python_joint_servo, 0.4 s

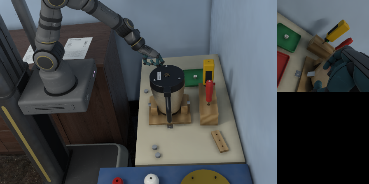R joints 1 16 24 127 -75 32 107, 460 90 165, 0 0 -100, 92 -38 0, 18, tips 13 18 91, 14 61 91, 6 36 62. Torso joints 526. Base. Camera 550 -928 952, -13 73 -67, 99 6 -13
arm.servo_j([0.019, 0.273, 0.421, 2.209, -1.309, 0.557, 1.876])
arm.gripper.move(0.018)
arm.move_thumb(0.013, 0.018, 0.091)
arm.move_index(0.014, 0.061, 0.091)
arm.move_middle(0.006, 0.036, 0.062)
torso.move(0.526)
base.move(0.000, 0.000, 0.000)

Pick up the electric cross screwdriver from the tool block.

arm.servo_j([0.227, 0.290, 0.498, 1.876, -0.841, 0.569, 1.093])
arm.move_thumb(0.014, 0.019, 0.091)
